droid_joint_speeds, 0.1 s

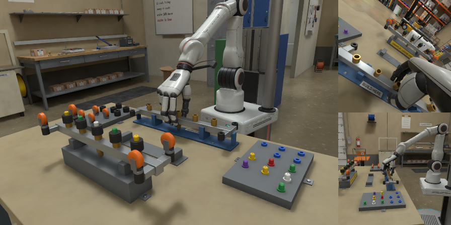R joints -11 -10 131 -3 26 -11, 526 121 59, -1 1 -100, 98 22 -1, 41, tips 21 35 176, 34 98 178, 8 97 178, -14 57 86, -31 56 79. Torso joints 403. Base. Camera 1085 815 402, -56 -76 -33, -79 61 -5

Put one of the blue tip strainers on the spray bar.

[-0.01, -0.10, -0.11, -0.10, 0.24, -0.01, 0.70, 0.000, 0.000, 0.000, 0.000, 0.000, 0.000, 0.000, 0.000, 0.000, 0.000, 0.002, 0.011, 0.000, 0.000, 0.000, 0.000, 0.000, 0.000, 0.00]
